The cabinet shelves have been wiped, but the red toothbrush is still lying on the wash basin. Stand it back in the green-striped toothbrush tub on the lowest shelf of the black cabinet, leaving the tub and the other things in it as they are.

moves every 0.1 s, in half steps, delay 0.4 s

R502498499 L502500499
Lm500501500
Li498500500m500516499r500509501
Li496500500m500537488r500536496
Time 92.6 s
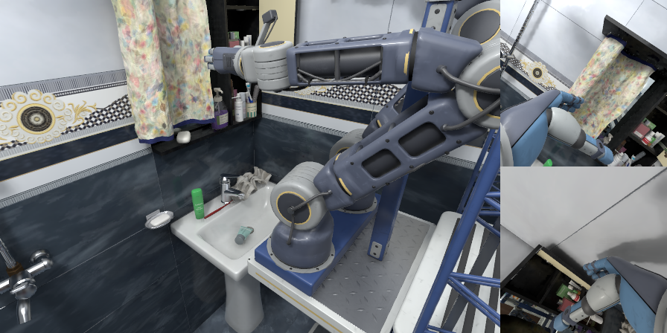C528 R559472503406501535534525591081t513490603i518589604m503590605r489590602e615511397 L488519429507506600600501493081t513510603i518411604m503411605r489410602e580521339

Li496500500m501546468r502553473
Li497500500m502535463r502543457
Lm501515474r502520463
hold
Lm500501495r500501494
Lt500499500i500501500m500500496r500499495
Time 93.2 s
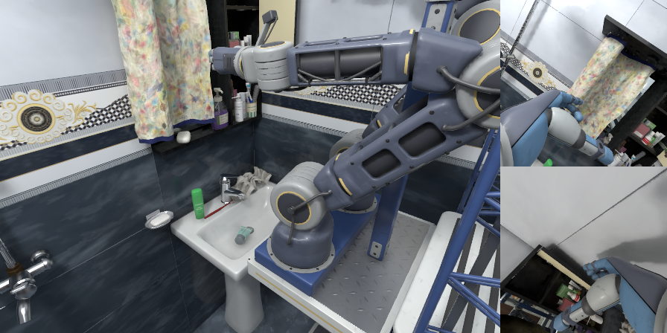C528 R560472503406501535534525591081t513490603i518589604m503590605r489590602e615511398 L488520429507506600600501493065t513510603i514411604m504455584r490458587e580521339

L496506505496500498500t500488501i500511501
L492518516490502497500t500485501i500515501
L483534531482506493500t500486501i500515501
L475550547474508490500t500488500i500513500
L471564558469508489500t500487500i500512500
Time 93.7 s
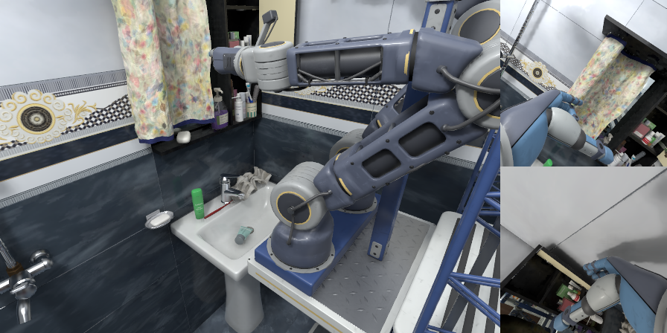C528 R560472503406501535534525591081t513490603i518589604m503590605r489590602e615511398 L488520429507506600600501493059t513509604i513413604m505463563r491467557e580521339

L471572560466508489500t500488500i500512500
L471576560464510490500t500490500i500505500
L472580559464510493500t500496500i500505500
L477584558464510495500t500497500
L478586557464510495500t500495499i500507499
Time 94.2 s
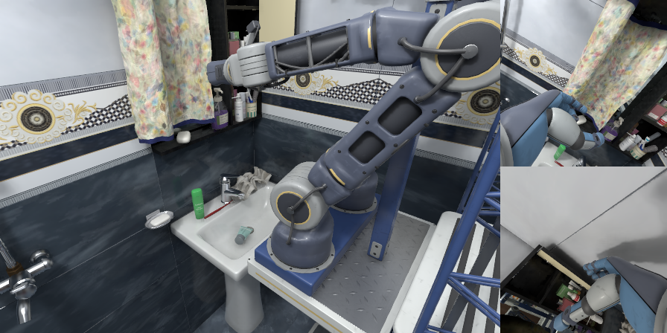C528 R560472503406501535534525591081t513490603i518589604m503590605r489590602e615511397 L482533440514527595599491488026t513487605i513436605m505463563r491466555e570511346

L479588554465510497500t502479494i503521493m500500498r500500498
R500500497 L482592552467512500500t501490498i501510498m500500499r500500499
L484594551468512502500t499505501i498493502m500500501r500500501
L485594549470512503500m500500501
R502498499 L487590545474512505500
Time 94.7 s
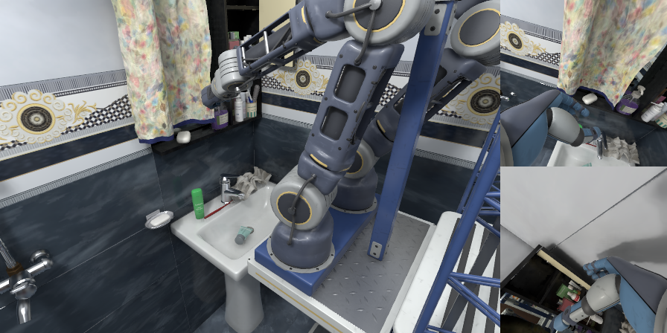C528 R560472503406501535534525591081t513490603i518589604m503590605r489590602e615511397 L475556456525555579597480484011t513478604i513445605m505463562r491466555e549499362

L489582539479510506500i500497500
L491578535481510507500
L492586539482514509500
L494598545481516512500
L490604543483516513500
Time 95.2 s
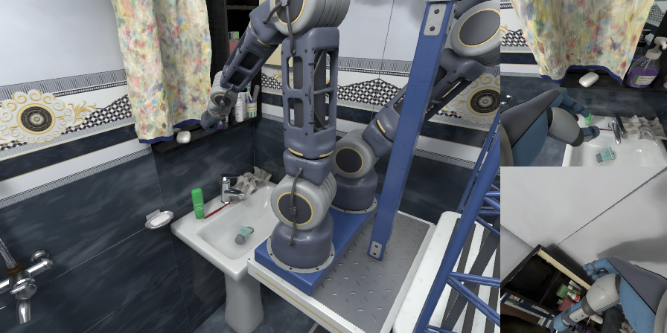C528 R559472503406501535534525591081t513490603i518589604m503590605r489590602e615511397 L471582468531575558595477479013t512478604i512443606m505463562r491466556e524495380

L495604542485516514500e453546600
L495606539489516511500e452552595
L499604541491518512500e447560589
L501606540497520512500e442568578
L504606538500522513500
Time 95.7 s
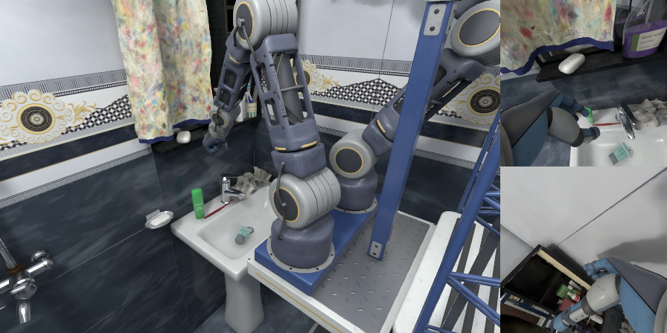C528 R559472503406501535534526591081t513490603i518589604m503590605r489590602e615511397 L469608479530586541594482470014t512479604i513443605m505463562r491466556e507502401

L507606535503522510500
L509606531506522508500
L514606527511524504500
L517604525514526505500
L508600527514524502500
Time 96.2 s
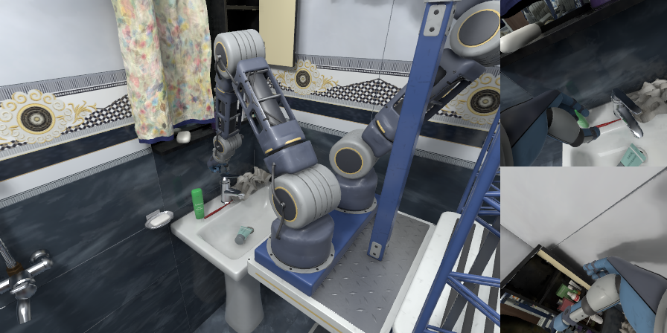C528 R559472504406501535534526591081t513490603i518589604m503590605r489590602e615511397 L469637490526591531588490453014t512479604i513443605m505463562r491466556e493519424

L496594531512518499500
L476582534507510499500
L463570537
L460558533
L467550526500500500500
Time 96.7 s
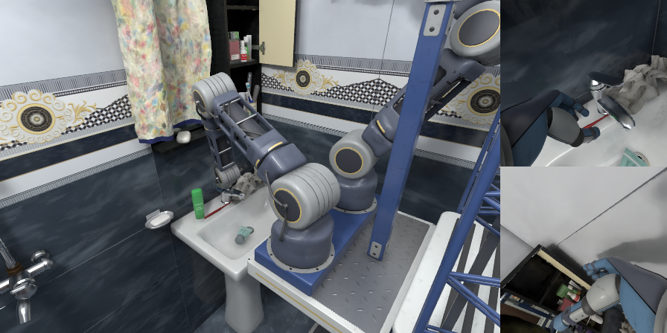C528 R559472504406501535534526591081t513490603i518589604m503590605r489590602e615511398 L471665498530589534576499435014t512479604i513443605m505463562r491466556e475546435

L478542517
L487532510
L496516505
L500504500
hold
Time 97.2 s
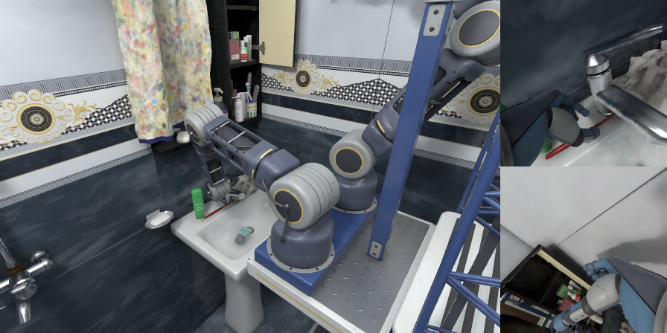C528 R559472503406501535534526591081t513490603i518589604m503590605r489590602e615511397 L462683507532588535574500433014t512479604i513443605m505463562r491466556e466567438

hold
hold
hold
L503494498
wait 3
L499500498
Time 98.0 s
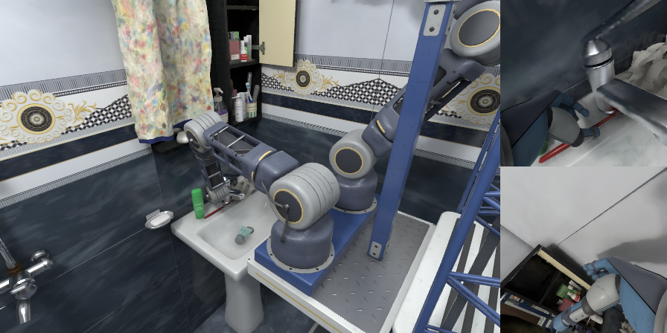C528 R559472503406501535534526591081t513490603i518589604m503590605r489590602e615511397 L461686508532588535574500433014t512479604i513443605m505463562r491466556e465572439

L498504497
L496508495
L498508497
L498508497
L500510497
L500510497
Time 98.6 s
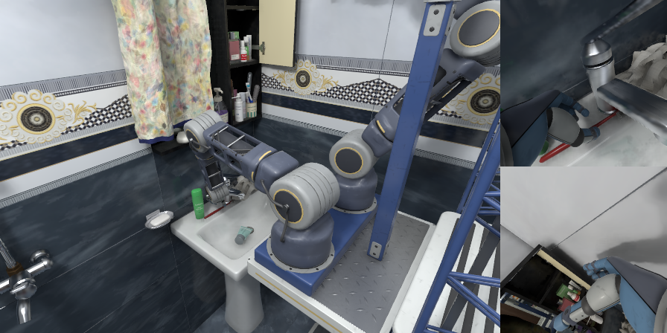C528 R559472504406501535534526591081t513490603i518589604m503590605r489590602e615511397 L461686508532588535574500433014t512479604i513443605m505463562r491466556e465573438

L500508500
L499508498
L502510499
L502510499
L502510499
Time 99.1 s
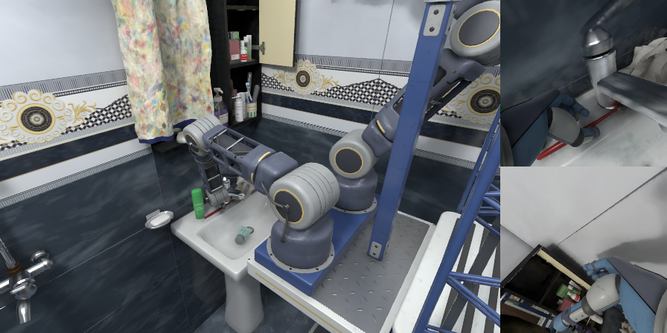C528 R559472503406501535534526591081t513490603i518589604m503590605r489590602e615511397 L460689507532588535574500433014t512479604i513443605m505463562r491466556e465575438

L502498499
hold
hold
hold
hold
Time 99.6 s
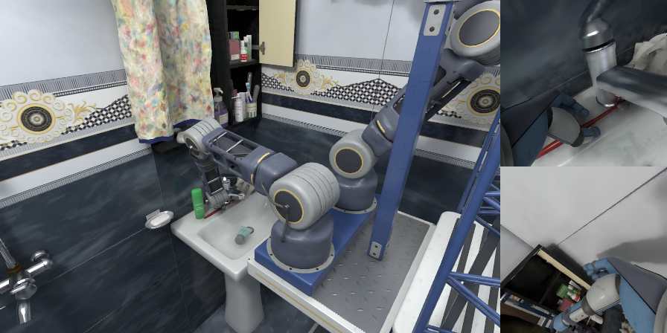C528 R559472503406501535534526591081t513490603i518589604m503590605r489590602e615511397 L460691507532588535574500433014t513479604i513443605m505463562r491466556e464578438

hold
Lt500497500i500502500
L500498497t500495500i500504500
L500500497i500504500
Lt500496500i500505500
Lt499496500i500505500
Lt499496500i500505500
Lt499495500i500505500
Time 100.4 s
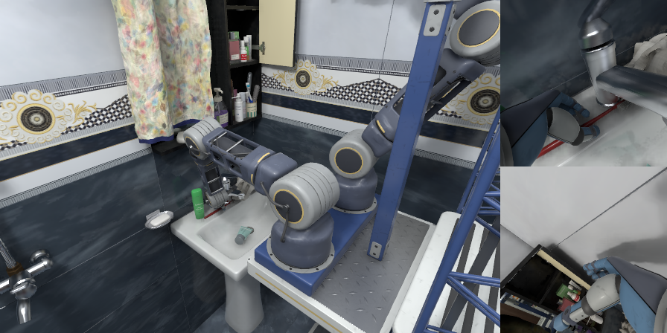C528 R559472504406501535534526591081t513490603i518589604m503590605r489590602e615511398 L460691507532588535574500433010t513476604i513445605m505463562r491466556e464578438

Lt499495500i501505500
Lt499494500i501505500
Lt499494500i501505500
Lt499497499i500503499
L502500499t499493497i501507497m500500499r500500499
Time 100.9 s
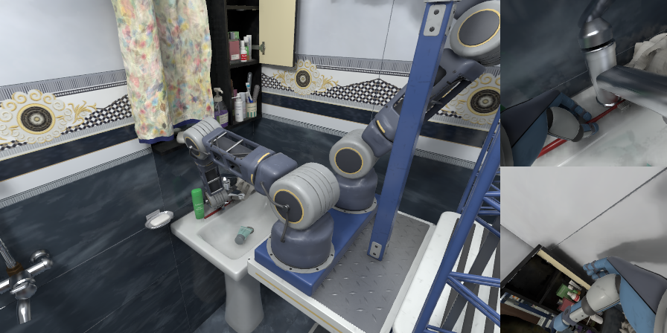C528 R559472504406501535534526591081t513490603i518589604m503590605r489590602e615511398 L460691507532588535574500433002t514472605i513452606m505463562r491466556e464578438

Lt499490496i501509496m500500497r500500497
Lt500489496i501507497
Li501505497m500500497
Lm501500497r500500498
hold
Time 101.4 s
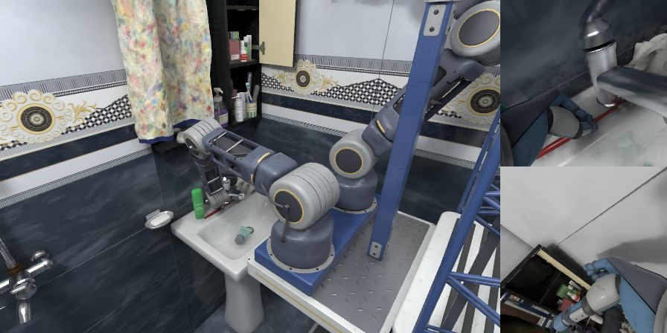C528 R559472504406501535534526591081t513490603i518589604m503590605r489590602e615511398 L460691507532588535574500433000t514470605i514457605m505463562r491466555e464578438

Lm500500497r500500498
hold
Lm500500498r500500498
Lm500500498r500499498
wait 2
L499494493495502504500m500499499r500499498
L499488486492502509500
L500480480489500511500t500491497i501503498
L504474476489498511500t500493498i500501499m500500501
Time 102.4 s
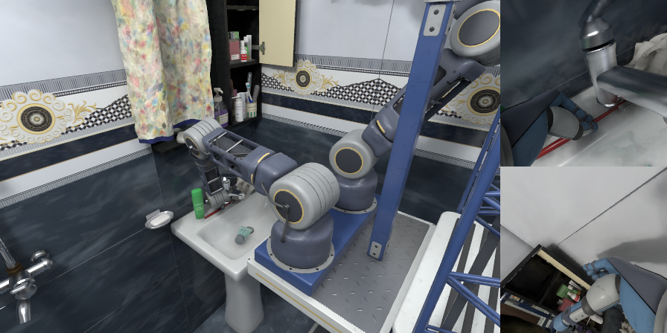C528 R559472504406501535534526591081t513490603i518589604m503590605r489590602e615511398 L460691507532588535574500433000t514470605i514457605m505463554r491465549e464578438

L516470468t500494498i500500499m500501502r500500502
L527468456497496502500t501492498m500501503
L536468445500484500500i500501499r500501503
L540472441501474502500
L532482440503468500500
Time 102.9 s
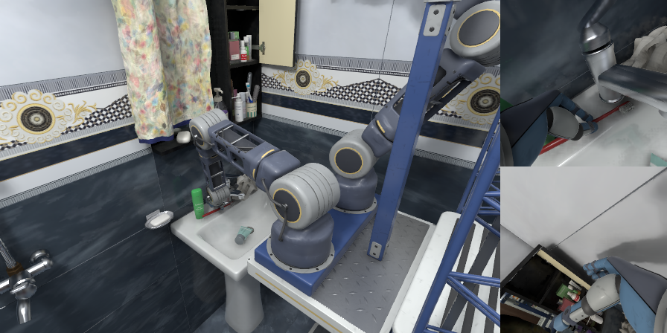C528 R559472503406501535534526591081t513490603i518589604m503590605r489590602e615511397 L460688503525593528574500433000t513471605i514457605m505462553r491464547e470570442

L519490443503464500500
L510494444503462500500
L506496445503462500500
L502498448503462500500
L501500449503462500500
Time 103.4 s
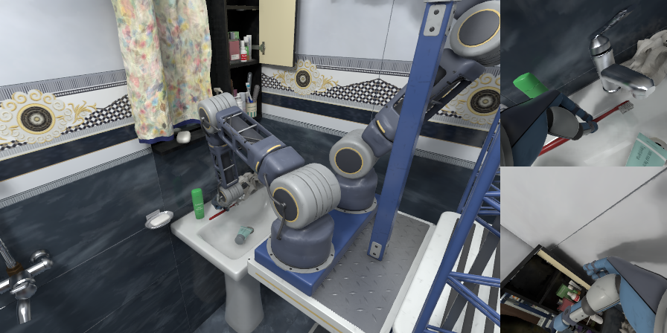C528 R559472504406501535534526591081t513490603i518589604m503590605r489590602e615511398 L468681490519593532584501446000t514470605i514457605m505463556r491465550e476560444

L501500449503462500500
L501500449503464500500
L499500450503464500500
L496500450503462500500
L499502450503462500500
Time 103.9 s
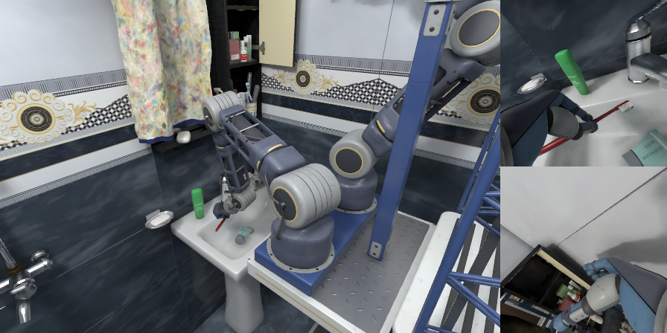C528 R559472504406501535534526591081t513490603i518589604m503590605r489590602e615511398 L468681476507592539598502478000t514470605i514457605m505463556r491465550e478560445

L498502451504462502500
L498502451503462500500
L498504451503462500500
L497506454503462500500
L497506454503462500500
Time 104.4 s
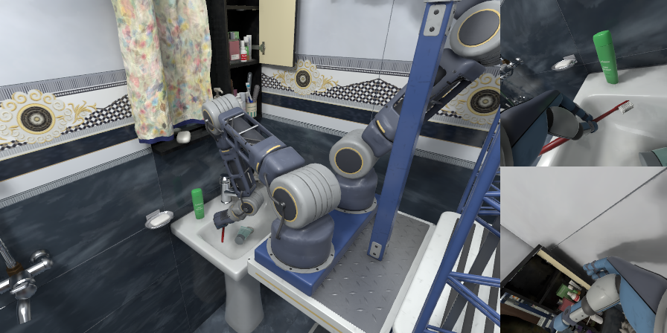C528 R559472504406501535534526591081t513490603i518589604m503590605r489590602e615511398 L467681463493591541599502513000t514470605i514457605m505463556r491465550e478563446

L496508455504464499500
L496510455503464500500
L497514457503462500500
L497516460503464500500
L496520465503470500500
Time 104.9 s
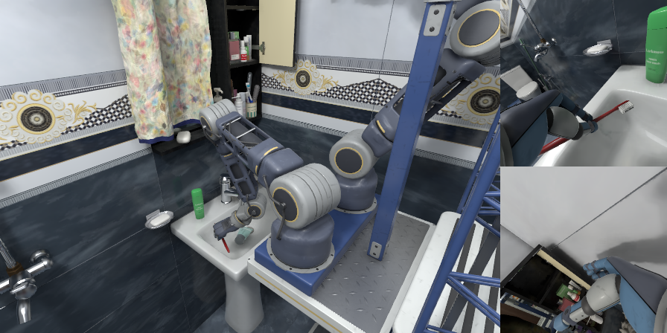C528 R559472504406501535534526591081t513490603i518589604m503590605r489590602e615511398 L466683450478590539589502546000t514470605i514456606m505463556r491465550e475566445

L498522474503476500500
L499524486e489530496
L501520494500496500500e493526498
L500512497
hold
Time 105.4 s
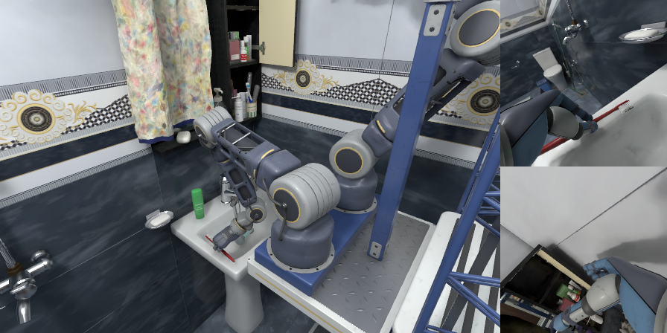C528 R559472504406501535534526591081t513490603i518589604m503590605r489590602e615511398 L464687440466588532569500572000t514470605i514456606m505463556r491465550e471572443

hold
Lt501495498i500501499m500500501
Lt500498500i500501500m500500501
Lt500501500i500499500m500500499
Lt500503500i500496501m500500499
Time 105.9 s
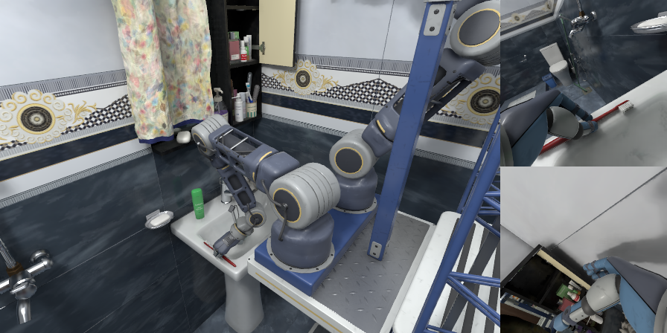C528 R559472504406501535534526591081t513490603i518589604m503590605r489590602e615511397 L464691438464588531565500576000t514470605i514456606m505463556r491465550e469577443

Lt500505500i499494501
Lt499510499i498485499m500500503r500501502
Lt498510499m500500505r500501504
Lt498506499i499490498
Lt499498500r500500503
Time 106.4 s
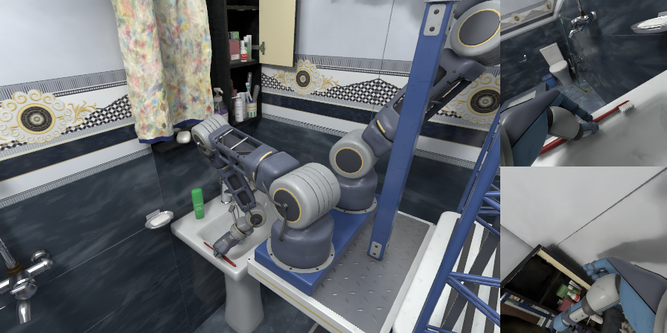C528 R559472504406501535534526591081t513490603i518589604m503590605r489590602e615511397 L464691438464588531565500576000t514472605i514456606m505463556r491465550e469577443

Li500500501m500500502
Lt500496500i500501501
hold
Li500502500
hold
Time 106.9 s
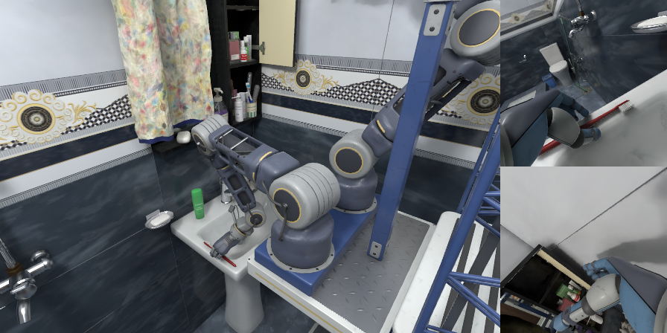C528 R559472504406501535534526591081t513490603i518589604m503590605r489590602e615511397 L464691438464588530565500576015t512480604i512443605m505463561r491466555e469577443

hold
L502490499
L500482500
L495476506492504493500
L487476513483510485500
L481482517478514479500i500499500
L477488520477516477500
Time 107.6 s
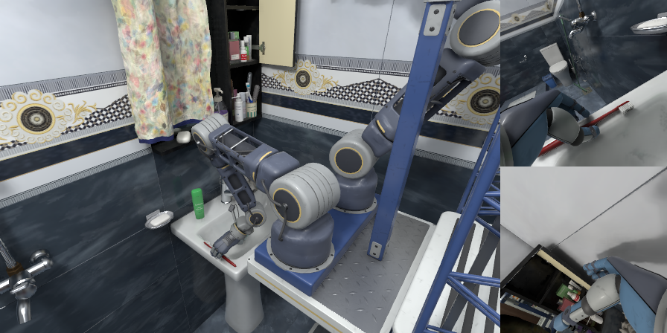C528 R559472504406501535534526591081t513490603i518589604m503590605r489590602e615511397 L464690438464588531565500576011t513477604i513445606m505464562r491466555e470576443

L476492521474518477500
L476492521474518477500
L477492520474518477500
L479494519476520478500
L489496511483534485500e493494491
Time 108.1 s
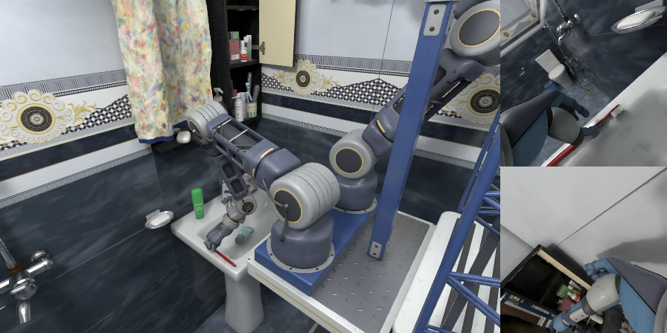C528 R559472504406501535534526591081t513490603i518589604m503590605r489590602e615511397 L460686441479596520572501570011t513477604i513444606m505463562r491466555e468566440

L497498502494550495500e499492496
L502498499500564500500
L502498499501574502500
L502498499500582500500e490494487
L502498499500588500500
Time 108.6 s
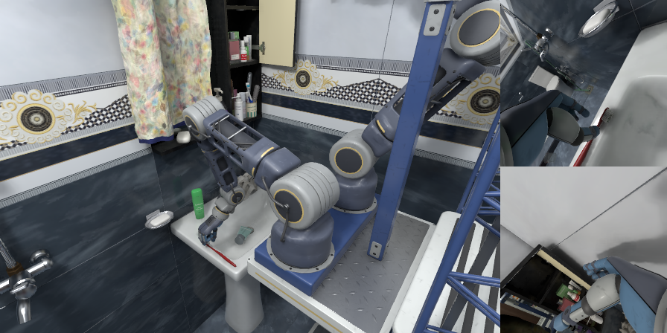C528 R559472504406501535534526591081t513490603i518589604m503590605r489590602e615511397 L455685446500600500587500549011t513477604i513444606m505463562r491466555e467561437

L502498499500590500500
L502498499501590502500
L503498500503590500500e458500452
L503498500502590499500
L502498499500592500500
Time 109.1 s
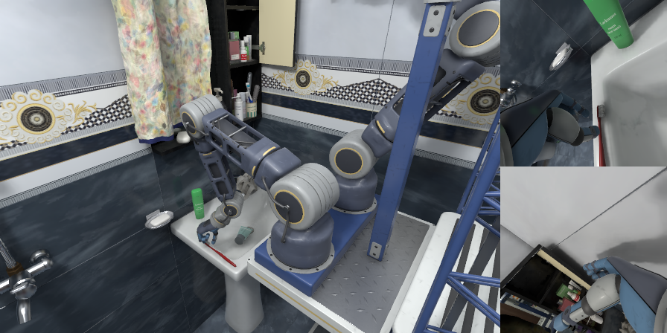C528 R559472504406501535534526591081t513490603i518589604m503590605r489590602e615511398 L455685445500600500598500478011t513477604i513444606m505463562r491466555e465560434

L501498502500592500500
L501498502502590499500
L503498500502586499500
L503498498502578499500
L503498498500570500500
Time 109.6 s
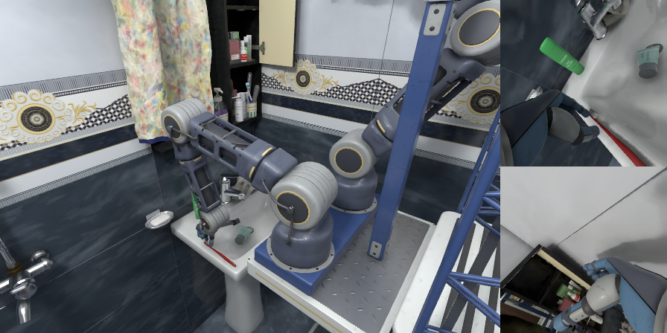C528 R559472504406501535534525591081t513490603i518589604m503590605r489590602e615511397 L456685446499600500549500413011t513477604i513444606m505463562r491466555e456559423

L502498499500564500500e482506463
L502498499500560500500
L500500500498550494500e508506524
L501502502492534483500
L501504502484524477500
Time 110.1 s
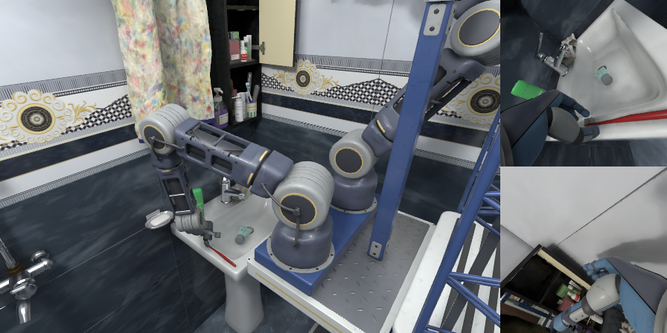C528 R559472503406501535534525591081t513490603i518589604m503590605r489590602e615511397 L456685446500600500479500402011t513477604i513444606m505463562r491466555e448559408

L500504500482520473500
L500504500482518473500
L500504500482518476500
L501506502482518476500
L500506503483518475500
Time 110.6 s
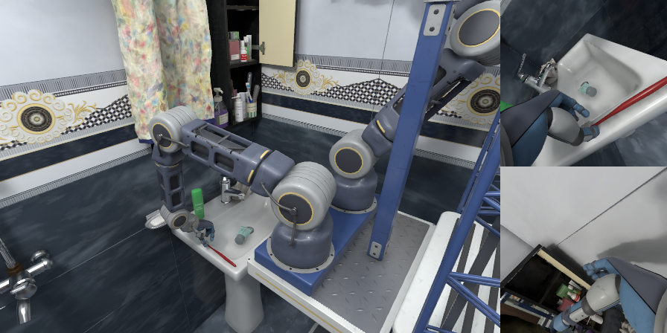C528 R559472503406501535534525591081t513490603i518589604m503590605r489590602e615511397 L455686446511599492447499415011t513477604i513444606m505463562r491466555e451562415

L500510500487514480500
L500516497493508491500
L502518499
L502516499
L500510500
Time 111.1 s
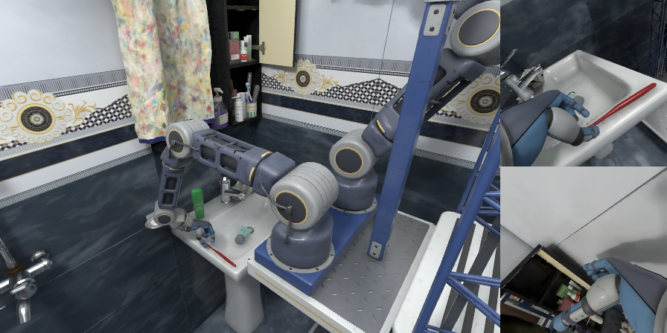C528 R559472504406501535534526591081t513490603i518589604m503590605r489590602e615511397 L455688446530591473433500425011t513477604i513444606m505463562r491466555e456573427

hold
hold
hold
Lt498496500i500506500
hold
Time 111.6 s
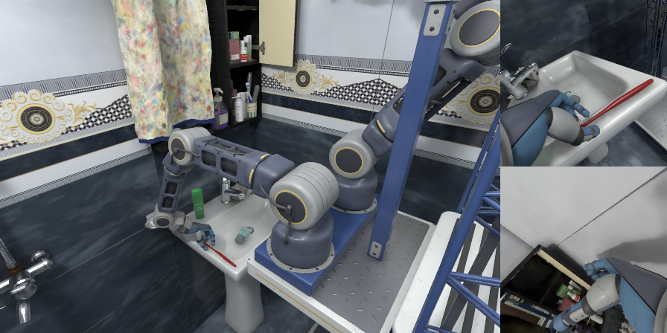C528 R559472503406501535534525591081t513490603i518589604m503590605r489590602e615511397 L455691446532590470432500427011t514477604i513444606m505463562r491466555e456579429

Li501506500
Lt498495500i500501499
hold
Lt498495500
Lt498494500
Lt498494500
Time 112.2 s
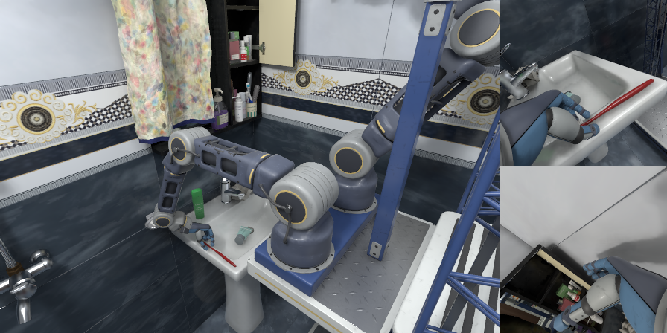C528 R559472504406501535534526591081t513490603i518589604m503590605r489590602e615511397 L455691446532590470432500427007t514475605i513447606m505463562r491466555e456580429

Lt498493499
Lt498493499
Lt499493498i501505499m500500499
Lt499490496i502509497m500500497r500500498
Lt499490496i502510497
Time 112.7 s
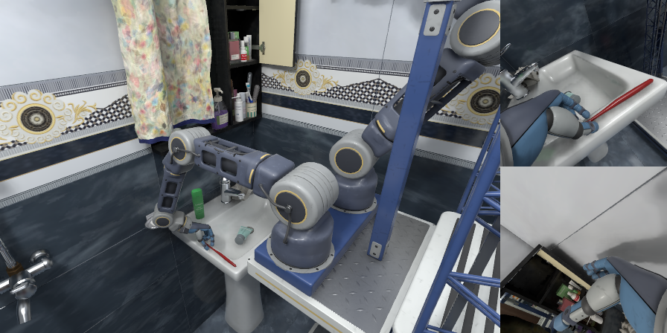C528 R559472503406501535534525591081t513490603i518589604m503590605r489590602e615511397 L455691446532590470432500427003t515471606i513447605m505463562r491466555e456579429

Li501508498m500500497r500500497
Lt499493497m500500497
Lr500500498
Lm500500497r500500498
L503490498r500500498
